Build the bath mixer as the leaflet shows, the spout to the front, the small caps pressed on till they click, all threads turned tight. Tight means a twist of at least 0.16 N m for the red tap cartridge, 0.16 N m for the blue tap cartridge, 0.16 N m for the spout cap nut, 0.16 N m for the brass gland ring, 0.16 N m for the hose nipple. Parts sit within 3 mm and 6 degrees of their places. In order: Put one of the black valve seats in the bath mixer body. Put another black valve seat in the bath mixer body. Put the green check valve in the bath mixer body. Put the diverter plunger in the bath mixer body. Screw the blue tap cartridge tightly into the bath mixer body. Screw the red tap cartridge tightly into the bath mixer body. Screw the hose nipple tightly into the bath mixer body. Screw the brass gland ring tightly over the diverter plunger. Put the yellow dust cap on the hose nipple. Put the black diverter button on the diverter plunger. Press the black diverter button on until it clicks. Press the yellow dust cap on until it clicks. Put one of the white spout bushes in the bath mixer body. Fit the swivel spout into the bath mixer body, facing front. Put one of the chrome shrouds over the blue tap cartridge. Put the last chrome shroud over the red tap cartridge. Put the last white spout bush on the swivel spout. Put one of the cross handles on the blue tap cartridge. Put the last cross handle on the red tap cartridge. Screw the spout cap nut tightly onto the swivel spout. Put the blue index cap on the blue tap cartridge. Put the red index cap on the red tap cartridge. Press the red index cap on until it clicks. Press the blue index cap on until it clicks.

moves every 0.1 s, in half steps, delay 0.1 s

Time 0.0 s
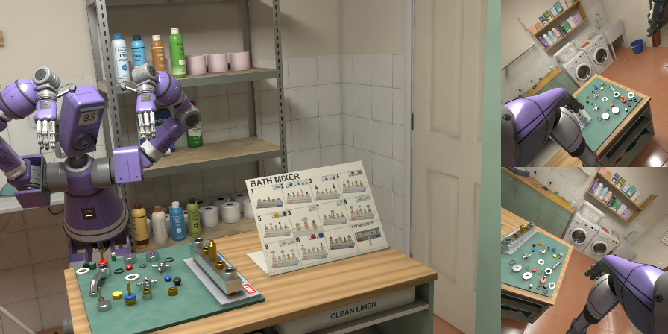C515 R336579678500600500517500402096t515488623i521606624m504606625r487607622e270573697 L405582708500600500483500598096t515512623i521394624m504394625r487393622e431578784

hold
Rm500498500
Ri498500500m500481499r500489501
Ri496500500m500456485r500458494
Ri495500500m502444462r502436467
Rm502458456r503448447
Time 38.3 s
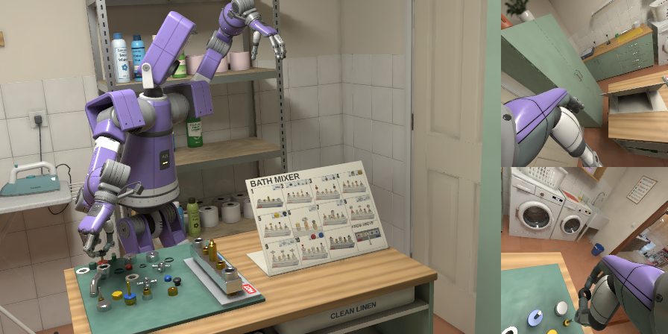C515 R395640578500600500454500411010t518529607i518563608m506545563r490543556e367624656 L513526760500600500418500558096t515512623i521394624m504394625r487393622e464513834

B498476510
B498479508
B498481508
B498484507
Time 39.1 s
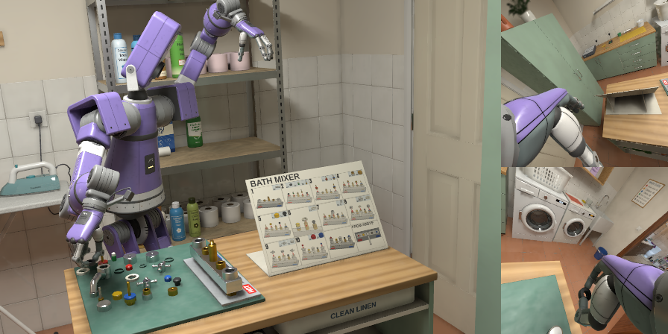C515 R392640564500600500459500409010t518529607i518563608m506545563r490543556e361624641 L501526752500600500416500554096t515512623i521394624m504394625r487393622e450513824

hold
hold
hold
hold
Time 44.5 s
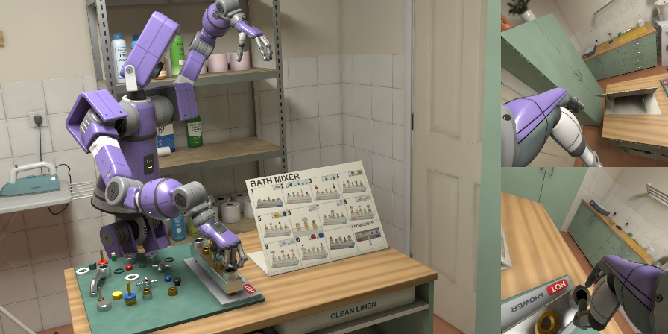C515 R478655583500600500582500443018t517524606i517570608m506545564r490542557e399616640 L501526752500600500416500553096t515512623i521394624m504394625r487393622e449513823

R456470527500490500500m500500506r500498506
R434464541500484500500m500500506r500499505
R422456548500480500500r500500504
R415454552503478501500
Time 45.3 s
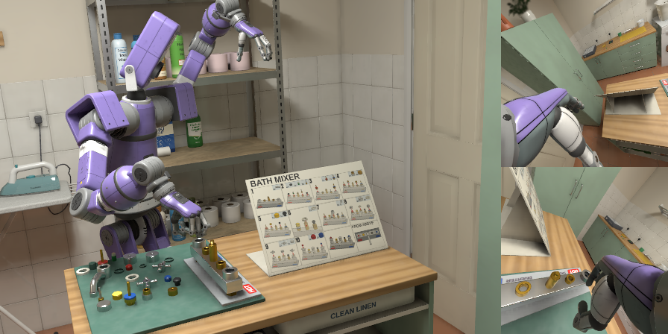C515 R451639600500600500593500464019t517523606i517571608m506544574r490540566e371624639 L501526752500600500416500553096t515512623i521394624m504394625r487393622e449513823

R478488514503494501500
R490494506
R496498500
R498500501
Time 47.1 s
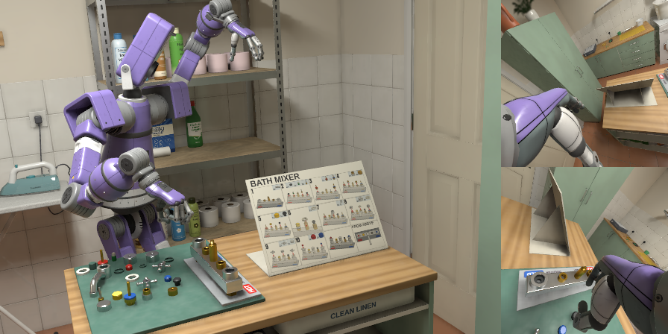C515 R439637620500600501594501467019t517523606i517571608m506544574r490540566e358624656 L493526768500600500416500554096t515512623i521394624m504394625r487393622e441513840

hold
hold
hold
hold
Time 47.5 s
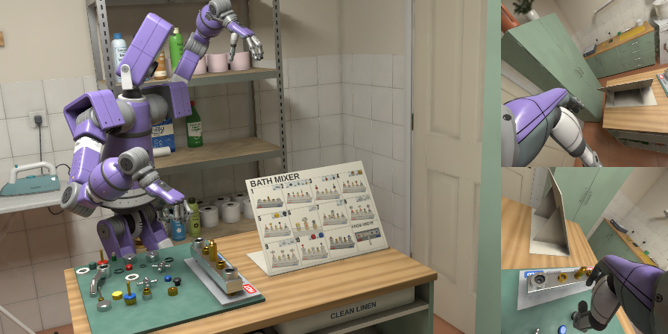C515 R438636620500600500594500467019t517523606i517571608m506544574r490540566e358623656 L493526769500600500416500554096t515512623i521394624m504394625r487393622e441513840

hold
R483508510500496500500t500503501i500496500
R466518521500492500500t500502500i500498499
R446530534500486500500t501504499i501496498m500500497r500500498
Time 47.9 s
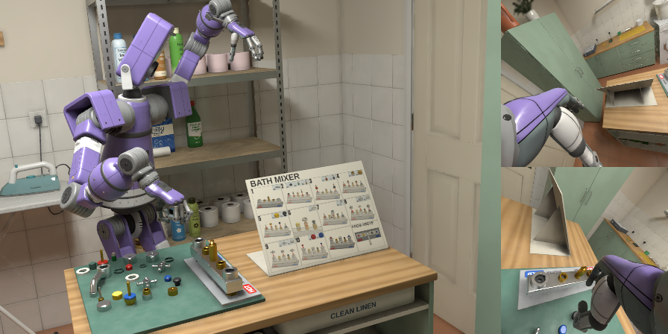C515 R437637621500600500595500468018t517524606i517570608m506544574r490540566e356624656 L493526769500600500416500554096t515512623i521394624m504394625r487393622e441513840

R430538543500482500500t500499500i500499500m500499500r500500501
R416546550500478500500t500501500i500497500m500500499r500501500
R408548557500478500500t500500501i500500501m500500502r500500501e406518560
R405550559500476500500t500501500i500499500m500500501e410516572
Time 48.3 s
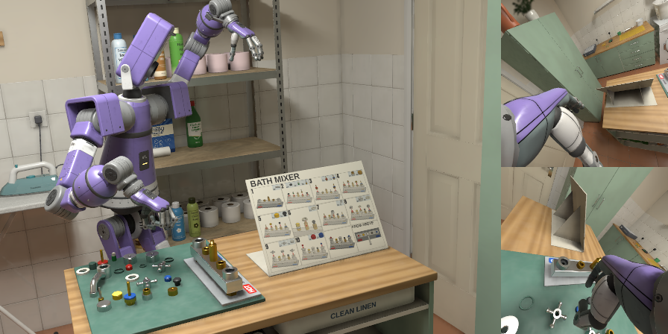C515 R422645630500600500598500481015t517526606i517567607m506543573r490540566e339628664 L493526769500600500416500554096t515512623i521394624m504394625r487393622e441513840

R406552558500476500500i500501500m500500501
R406552558501476502500
R408550557501476502500
R409550554501478502500e433490581
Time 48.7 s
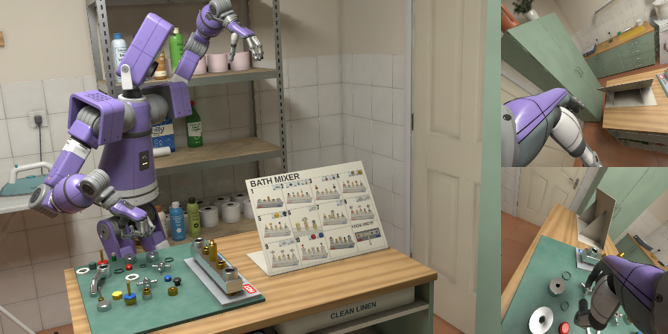C515 R402656643500600499600499498014t517527606i517567607m506543574r490540566e320629681 L493526769500600500416500554096t515512623i521394624m504394625r487393622e441513840

R416546550501480502500e446486576
R432538542501482502500e456484562
R452526529501488502500
R471518518501492502500
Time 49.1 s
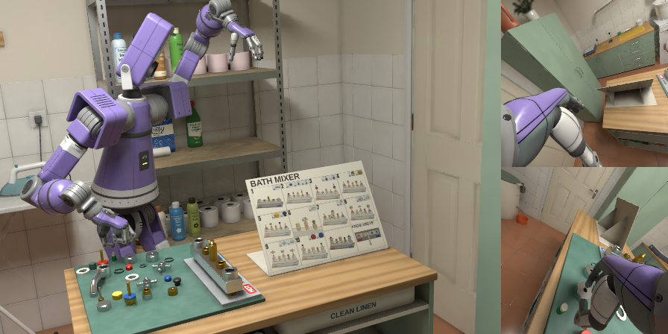C515 R384665654501600499599499514014t517527606i517567607m506543574r490540566e307626698 L493526769500600500416500554096t515512623i521394624m504394625r487393622e441513840

R483510510
hold
R498502501
hold
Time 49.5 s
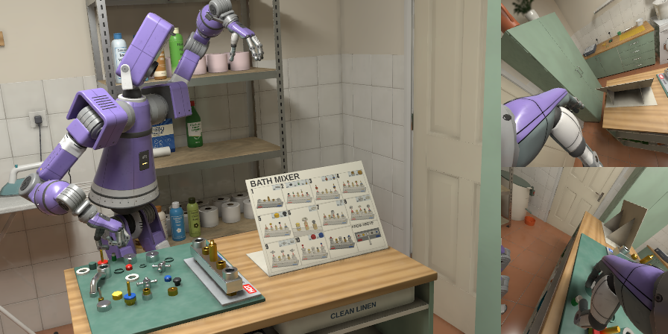C515 R379668657500600500598500518014t517527606i517567607m506543574r490540566e305625701 L493526769500600500416500554096t515512623i521394624m504394625r487393622e441513840

hold
hold
R497504499500494500500
R497510499502490499500
R499518498502488499500
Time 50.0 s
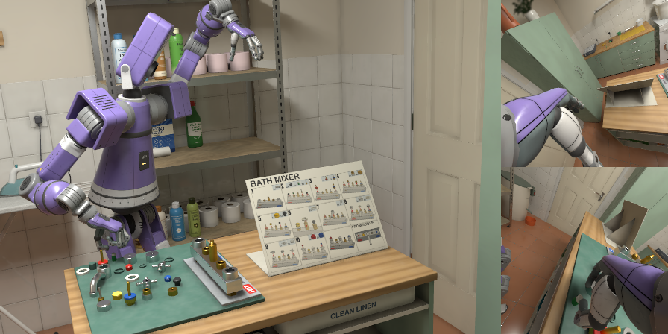C515 R379668657500600500598500519014t517527606i517567607m506543574r490540566e305625701 L493526769500600500416500554096t515512623i521394624m504394625r487393622e441513840

R499522498500488500500
R499520498
R500514500501498502500t500503500i500498500
R500508500t500505500i500495500
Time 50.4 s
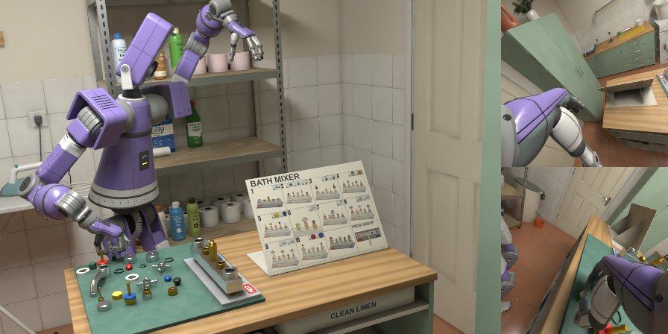C515 R379673656500600500596500526014t517527606i517567607m506543574r490540566e305625699 L493526768500600500416500554096t515512623i521394624m504394625r487393622e441513840

hold
Ri501495500
R500500500i501495500
Rt501501500i501495500
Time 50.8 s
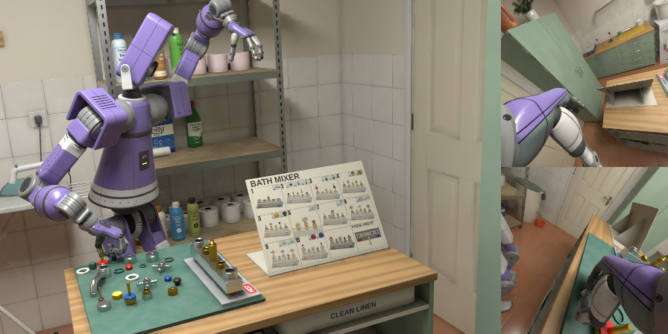C515 R379674656500600501596500527007t517531606i518563608m506543574r490540566e306625699 L493526769500600500416500554096t515512623i521394624m504394625r487393622e441513840

Rt500502500i500495500
Rt500503500i500495500
Rt500501500i499500500
Rt500501499i500498499m500500499
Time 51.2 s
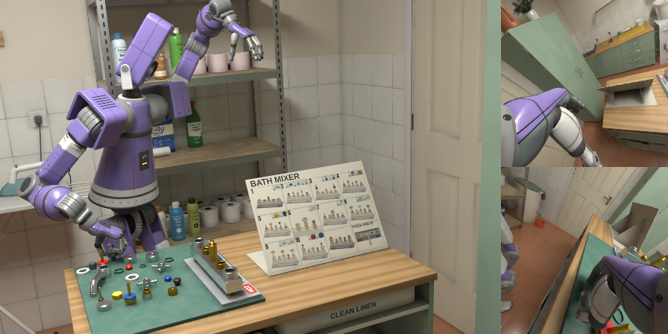C515 R379674656500600501596500527003t517533607i518558608m506543574r490540566e306625699 L493526769500600500416500554096t515512623i521394624m504394625r487393622e441513840

Rt501504497i501496497m500500497r500500497
Rt501505497i501494497
Rm500500497r500500497
Rt500505498i501494497m500500497r500500497
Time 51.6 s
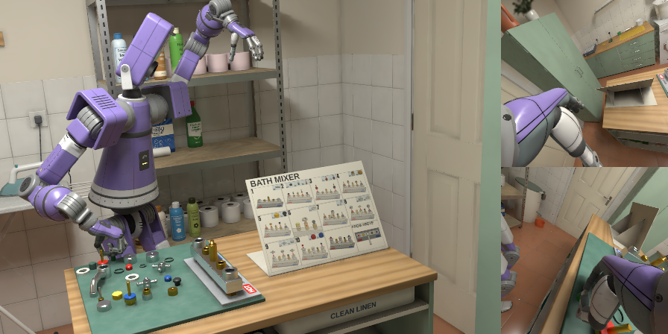C515 R379674656500600501596500527001t518534606i519557607m506543572r490540564e306625699 L493526769500600500416500554096t515512623i521394624m504394625r487393622e441513840

Rm500500497
Rm500500497r500500497
R502494499m500500497r500501497
R506488499499502498500
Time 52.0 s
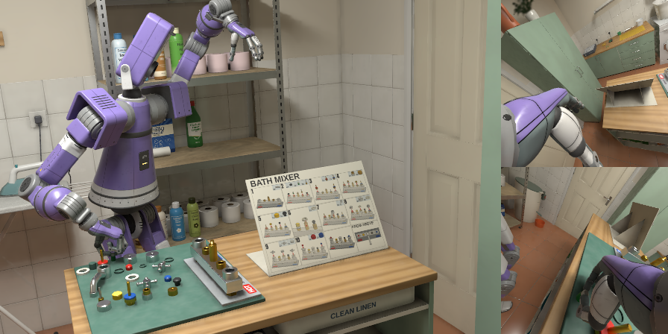C515 R379674656500600501596500527001t518534606i518557608m507543568r490540560e306625699 L493526769500600500416500554096t515512623i521394624m504394625r487393622e441513840

R515478493499504498500i501493497m500500497r500501497
R528468488500508500500
R547462478500514500500
R564456470500518500500m500501498r500501499
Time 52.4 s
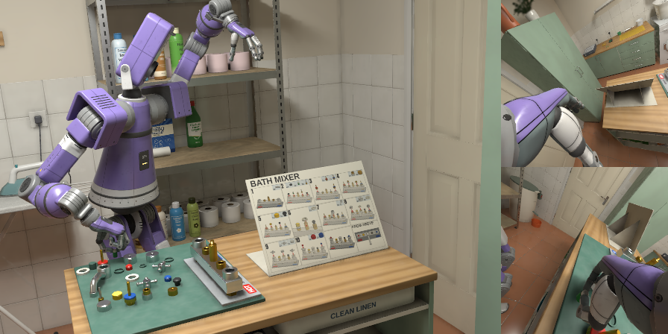C515 R382669655500600500597500523001t518534606i518557608m507544565r490541557e307625696 L493526769500600500416500554096t515512623i521394624m504394625r487393622e441513840

R572450465500520500500e546518446
R576448463500522500500
R580446462499524498500
R582446461499524498500
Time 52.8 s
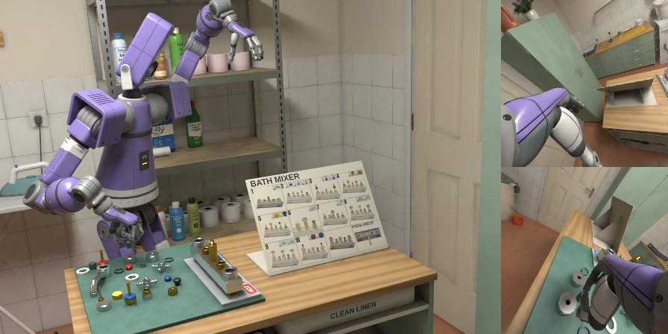C515 R397659648500600501600500509002t518534606i518557608m507545563r490542556e316628684 L493526769500600500416500554096t515512623i521394624m504394625r487393622e441513840

R579448461500524500500
R577448462500524500500e573498439
R577448464499522498500e575496447
R572452468499520498500e572490453
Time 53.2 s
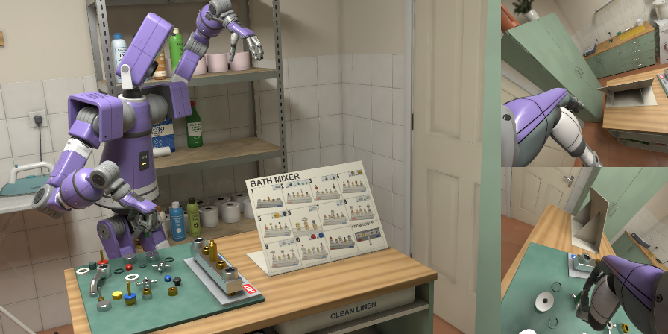C515 R415647639500600500600500490002t518534606i518557608m507545563r490542556e331628669 L493526769500600500416500554096t515512623i521394624m504394625r487393622e441513840

R556460473499516498500e560488463
R543470478499514498500
R528482488500508500500
R519486493500504500500
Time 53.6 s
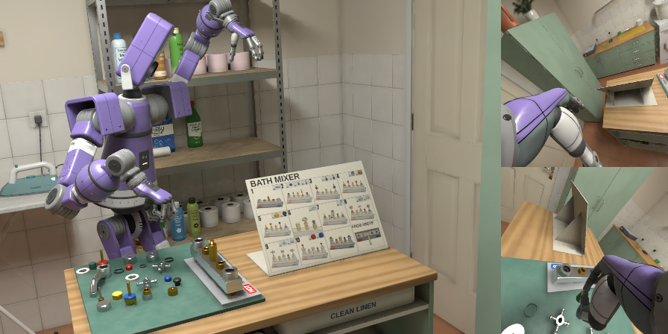C515 R428638632500600500597500477002t518534606i518557608m507545563r490542556e344626661 L493526768500600500416500554096t515512623i521394624m504394625r487393622e441513840

R510494496499502498500
R503498498499502498500
hold
hold
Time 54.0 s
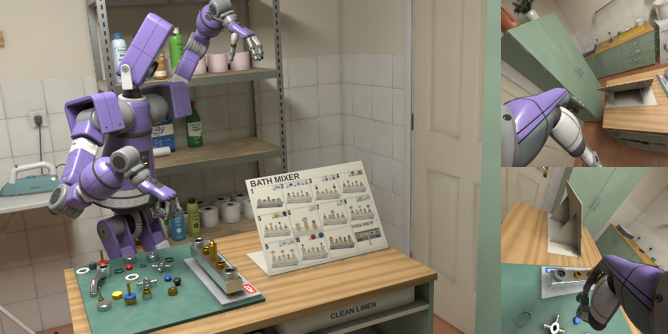C515 R430636631500600500597500475002t518534606i518557608m507545563r490542556e347625659 L493526769500600500416500554096t515512623i521394624m504394625r487393622e441513840

B501499500
B508495500
B519487499
B529480499
B533478499
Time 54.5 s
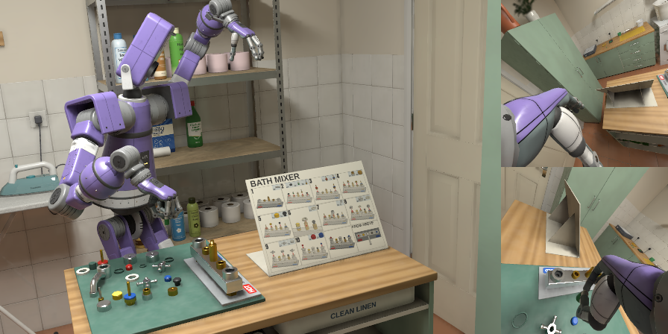C515 R431636628501600499597499475002t518534606i518557608m507545563r490542556e349625655 L494526766500600499416501554096t515512623i521394624m504394625r487393622e443513836

B528481499
B515490500
hold
hold
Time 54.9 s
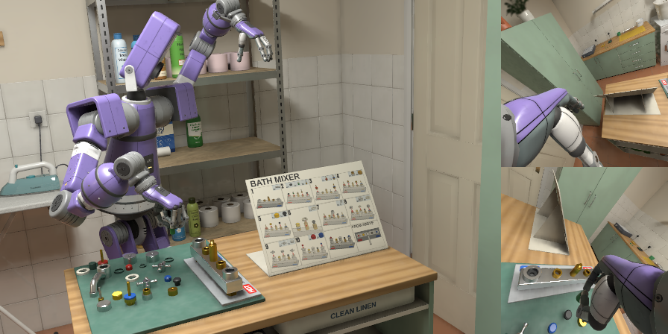C515 R438637613500600500597500474002t518534606i518557608m507545563r490542556e354625642 L501526749500600501416499554096t515512623i521394624m504394625r487393622e448513823

hold
hold
hold
hold
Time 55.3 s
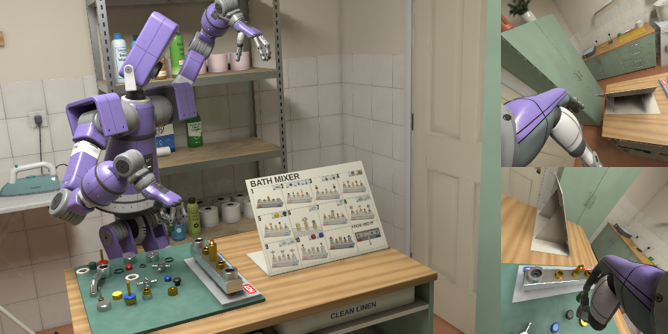C515 R437636615500600500597500474002t518534606i518557608m507545563r490542556e354625643 L500526752500600500416500554096t515512623i521394624m504394625r487393622e448513824

hold
hold
hold
R515508491500504500500
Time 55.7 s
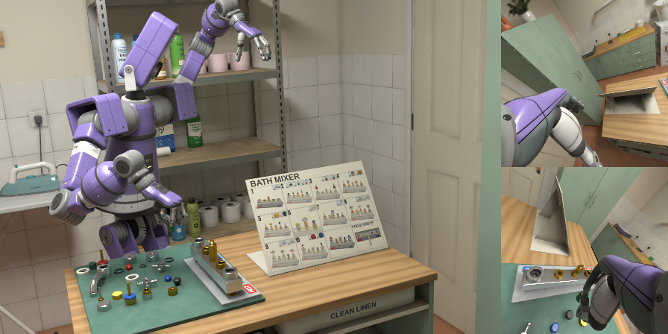C515 R437636615500600500597499474002t518534606i518557608m507545563r490542556e354625643 L500526753500600500416500554096t515512623i521394624m504394625r487393622e448513824

R531516486500510500500
R549524477500514500500
R563530468500518500500
R574536464500522500500
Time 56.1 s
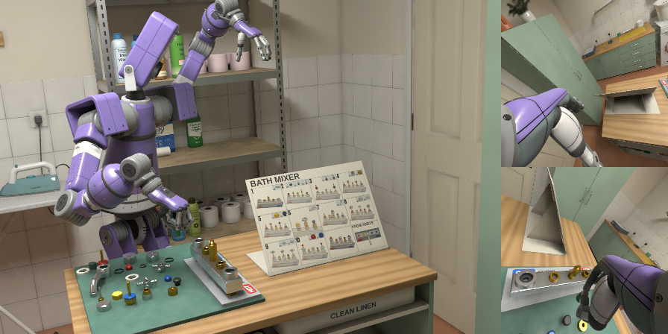C515 R443639612500600500595500468002t518534606i518557608m507545563r490542556e359626643 L500526752500600500416500554096t515512623i521394624m504394625r487393622e448513823

R581540460500524500500
R581540460500524500500t500504499i501493496r500501500
R574536464499522498500
R560530472497518499500
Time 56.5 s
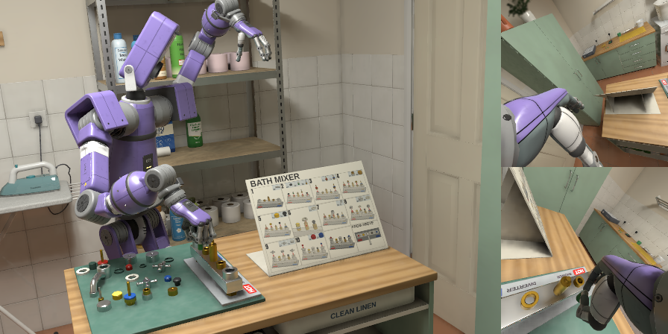C515 R460648603499600501588501453002t518534606i518557608m507545563r490543556e376626643 L500526752500600500416500554096t515512623i521394624m504394625r487393622e448513823

R543522478497512499500
R527512486499508498500
R515508493
R506504499499502498500
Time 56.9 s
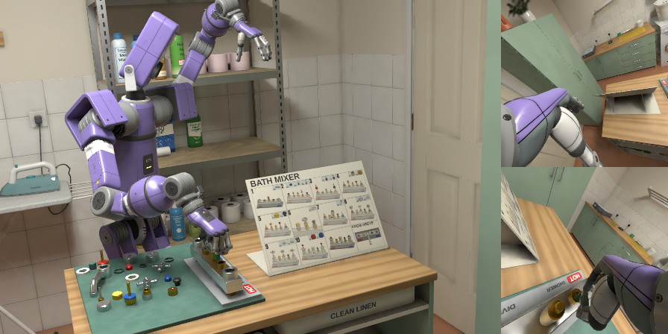C515 R470653598500600501583501444002t517534607i518556608m507545563r490543556e386624644 L500526752500600500416500554096t515512623i521394624m504394625r487393622e448513823

R502502499
hold
hold
hold
R502504499
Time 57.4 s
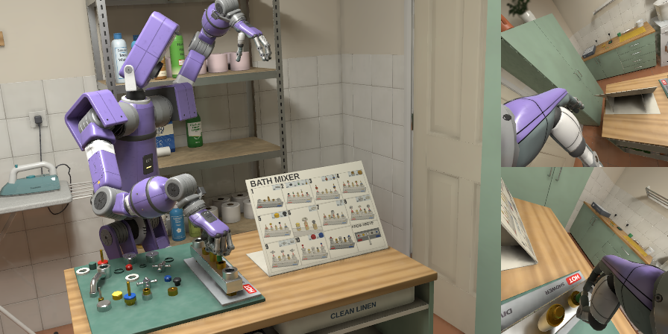C515 R471653598500600500582500443002t517534607i518556608m507545563r490543556e387624644 L500526752500600500416500554096t515512623i521394624m504394625r487393622e448513823

R504508500
R504510500
R502510499
R500506500
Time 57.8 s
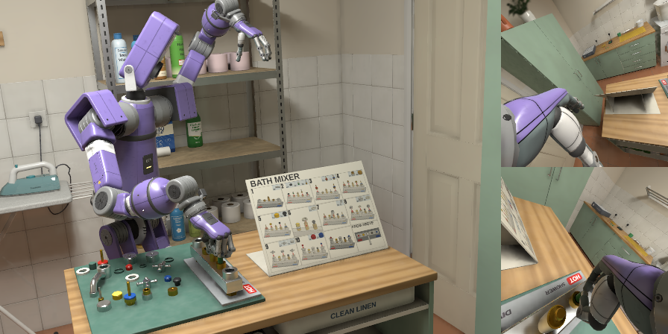C515 R472655598500600500582500443002t517534607i518556608m507545563r490543556e387624645 L500526752500600500416500554096t515512623i521394624m504394625r487393622e448513823

hold
hold
R500506500
R500512500498500501500
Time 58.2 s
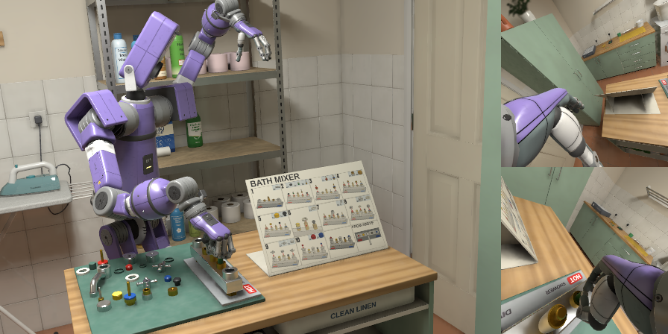C515 R472656598500600500582500443002t517534607i518556608m507545563r490543556e387625645 L500526752500600500416500554096t515512623i521394624m504394625r487393622e448513823

R500514500
R500512500
R500508500
hold
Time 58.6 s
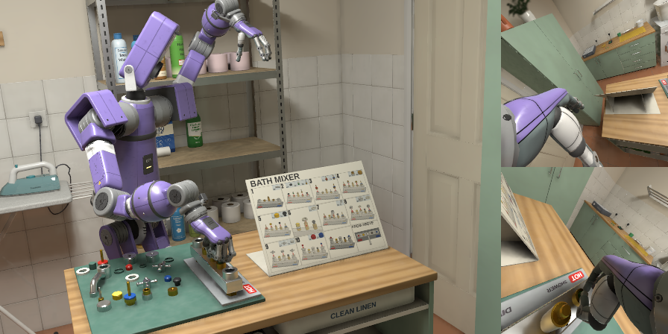C515 R472658598500600500582500443002t517534607i518556608m507545563r490543556e387625645 L500526752500600500416500554096t515512623i521394624m504394625r487393622e448513823

hold
Rt500504498i501495497
Rt500501499i500498499
Rt500499500i500501500
Rt500498500i500501500
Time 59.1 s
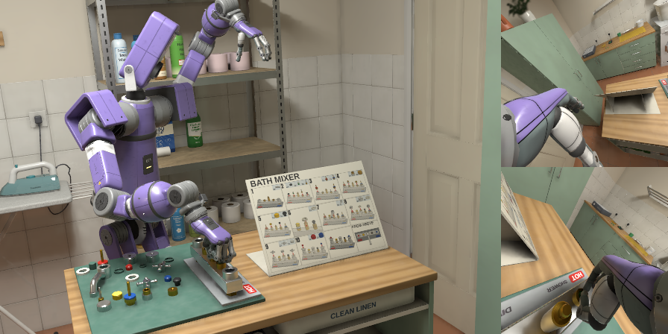C515 R472659598500600499582500443002t517534606i518557608m507545563r490543556e387625646 L500526752500600500416500554096t515512623i521394624m504394625r487393622e448513823

R500496500t500497500i500502500
R500492500503500501500t500497500i500502499
R500482500t500494500i499507499m500500502r500499501
R496476498i499508500m500499506r500499505
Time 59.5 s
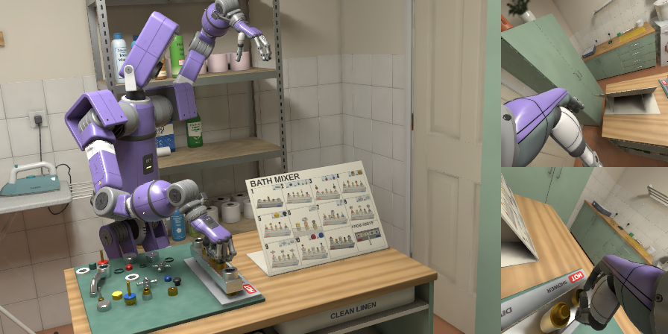C515 R472657598500600500582501443007t517530606i518559608m507545563r490543556e387625645 L500526752500600500416500554096t515512623i521394624m504394625r487393622e448513823

R475484494500496500500t500497500m500498507r500497507
R447498490500492500500m500499507r500498507
R423506486500490500500t500501500m500500505r500499505
R405508483500486500500m500501504r500500503
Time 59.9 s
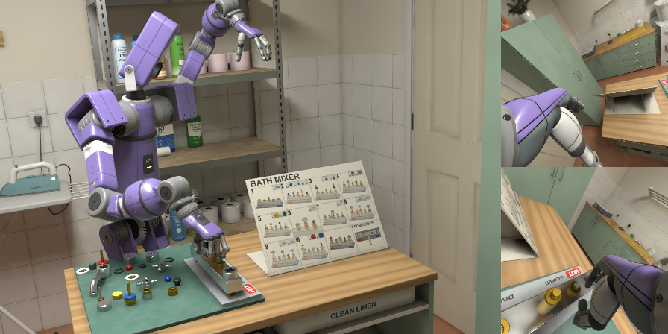C515 R464655596500600500584500446014t517526607i517567608m507543571r490540563e382625644 L500526752500600500416500554096t515512623i521394624m504394625r487393622e448513823

R398508483500484500500
R392508482500484500500
R391506480501484502500r500500501e410492499
R391506480503484501500e415488503
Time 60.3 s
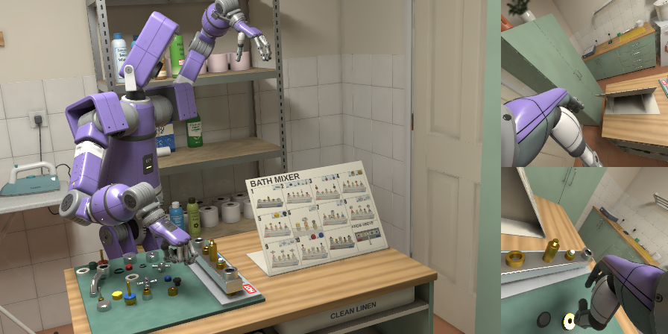C515 R441656592500600499590500457013t517527607i517567608m507544574r490541565e362626642 L500526752500600500416500554096t515512623i521394624m504394625r487393622e448513823

R391508480502484499500e417484506
R391508480500484500500e423482508
R391508480501484502500e431480510
R394508481501484502500e442482512
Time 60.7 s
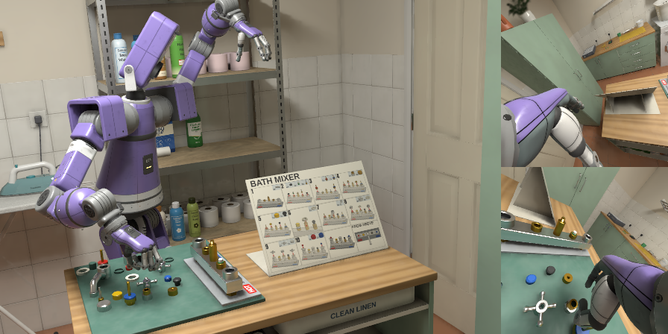C515 R417658588500600500595500468013t517527606i517567608m507544574r490541566e343623644 L500526752500600500416500554096t515512623i521394624m504394625r487393622e448513823

R399508480501484502500
R402512483501484502500
R423514486500488500500
R447514490498492501500
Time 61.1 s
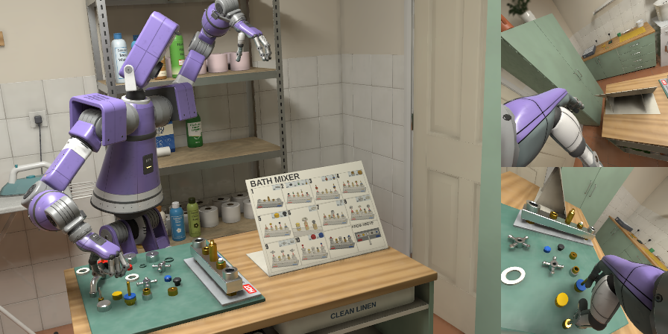C515 R395660585500600500598500480013t517527606i517567608m507544574r490541566e332619647 L500526752500600500416500554096t515512623i521394624m504394625r487393622e448513824

R471514495499496503500
R486512497501498502500
hold
R500504500
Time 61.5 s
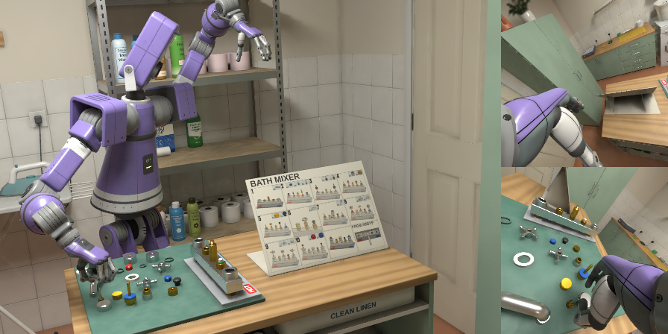C515 R389663583500600500599500483013t517527606i517567608m507544574r490541566e329618648 L500526752500600500416500554096t515512623i521394624m504394625r487393622e448513823

hold
hold
R500500500
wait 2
R500506500500496500500
R498514501500490500500
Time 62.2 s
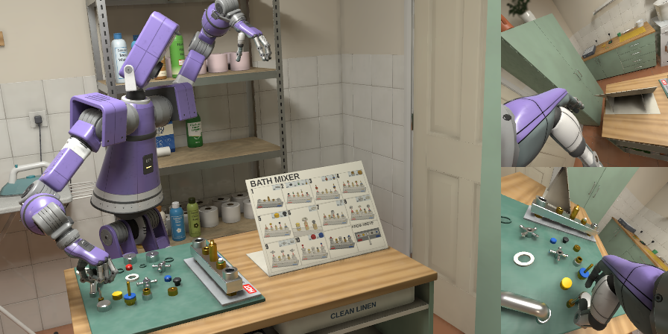C515 R389663583500600500599500483013t517527606i517567608m507544574r490541566e329619648 L500526752500600500416500554096t515512623i521394624m504394625r487393622e448513823

R498530501500488500500
R498542501500488500500
R500542500
R500538500
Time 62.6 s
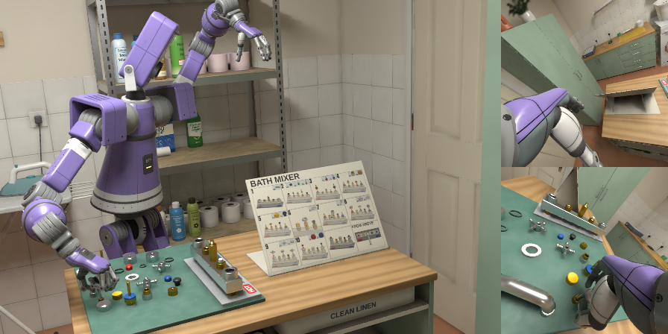C515 R389670584500600500600500491013t517527606i517567608m507544574r490541566e332619648 L500526752500600500416500554096t515512623i521394624m504394625r487393622e448513823

R500526500
R500514500t500503500i500497500
R500508500t500505500i500495500
R500504500500498500500
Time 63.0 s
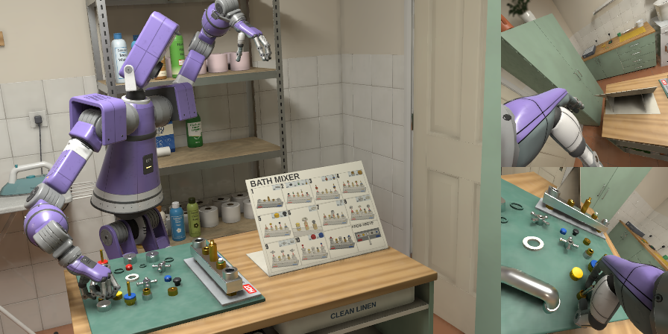C515 R389675584500600500600500491011t517528607i517566608m507544574r490541566e333621648 L500526752500600500416500554096t515512623i521394624m504394625r487393622e448513823

Ri501495500
R500500500i501495500
Rt500501500i501495500
R500500500500502500500t500502500i500495500
